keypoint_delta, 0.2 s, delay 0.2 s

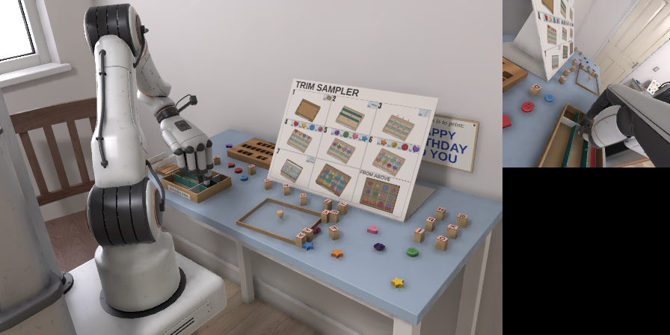R -187 590 1172, 8 99 -11, 63 -13 -76, 0, tips 22 58 177, 24 76 178, 9 64 89, -15 61 79, -31 59 72. Base. Camera 623, -4 43 90, 100 8 0

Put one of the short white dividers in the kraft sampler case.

R500500500t500499500i500501500m500500500r500500500l501500500 B500500500
